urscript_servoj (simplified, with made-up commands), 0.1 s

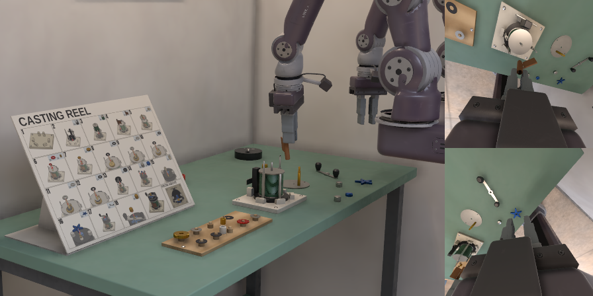R joints 11 10 22 127 1 22 33, 325 -241 1022, -1 1 -100, -71 -71 0, 23. L joints -4 10 28 116 21 26 -3, 367 133 1026, 2 -16 -99, 21 -96 16, 11. Torso joints 790. Base. Camera -420 1584 1348, 55 -81 -21, -83 -56 1
right: servoj([0.1964, 0.1731, 0.3865, 2.2140, 0.0093, 0.3758, 0.5783])
right: rq_move(193)
left: servoj([-0.0672, 0.1668, 0.4906, 2.0271, 0.3694, 0.4500, -0.0474])
left: rq_move(226)
set_torso([0.790])
set_base([0.000, 0.000, 0.0000])

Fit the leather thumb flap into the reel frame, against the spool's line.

left: servoj([-0.0943, 0.1796, 0.4882, 2.0043, 0.1959, 0.4599, -0.2333])
left: rq_move(232)
set_base([0.000, 0.000, 0.0001])
